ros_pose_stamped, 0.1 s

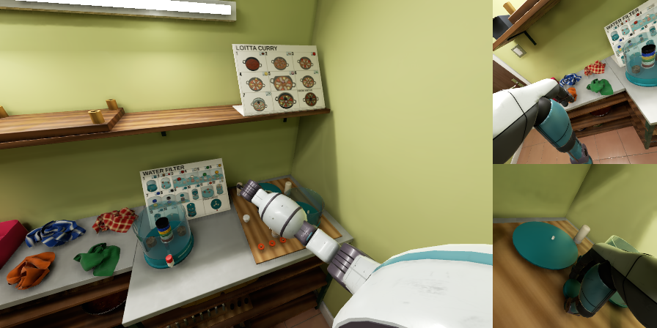R 660 -537 31, 1 -7 -100, 9 -99 7, 43, tips 21 20 153, 34 83 155, 9 84 155. L 550 372 286, 0 0 -100, -100 0 0, 119, tips 21 13 152, 30 -130 154, 6 -130 154. Base. Head -33 31. Camera 118 -49 762, 72 -47 -52, -55 -84 0
right_pose: {position: {x: 0.6602, y: -0.5368, z: 0.0312}, orientation: {x: 0.998, y: 0.045, z: 0.003, w: 0.033}}
right_gripper: {position: 0.0426}
right_thumb: {thumb_x: 0.0215, thumb_y: 0.0204, thumb_z: 0.1534}
right_index: {index_x: 0.0338, index_y: 0.0829, index_z: 0.1551}
right_middle: {middle_x: 0.0094, middle_y: 0.0840, middle_z: 0.1547}
left_pose: {position: {x: 0.5499, y: 0.3717, z: 0.2860}, orientation: {x: 0.707, y: -0.707, z: 0.000, w: 0.001}}
left_gripper: {position: 0.1190}
left_thumb: {thumb_x: 0.0214, thumb_y: 0.0135, thumb_z: 0.1519}
left_index: {index_x: 0.0299, index_y: -0.1296, index_z: 0.1536}
left_middle: {middle_x: 0.0057, middle_y: -0.1301, middle_z: 0.1545}
base: {forward: 0.0000, left: 0.0000, turn_left: 0.000}
head: {pan: -0.578, tilt: 0.542}

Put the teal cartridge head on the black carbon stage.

right_pose: {position: {x: 0.6600, y: -0.5364, z: 0.0506}, orientation: {x: 0.998, y: 0.045, z: 0.002, w: 0.035}}
right_gripper: {position: 0.0262}
right_thumb: {thumb_x: 0.0224, thumb_y: 0.0349, thumb_z: 0.1518}
right_index: {index_x: 0.0329, index_y: 0.0787, index_z: 0.1535}
right_middle: {middle_x: 0.0084, middle_y: 0.0772, middle_z: 0.1532}
left_pose: {position: {x: 0.5501, y: 0.3717, z: 0.2863}, orientation: {x: 0.707, y: -0.707, z: 0.000, w: 0.001}}
base: {forward: -0.0001, left: 0.0000, turn_left: 0.000}
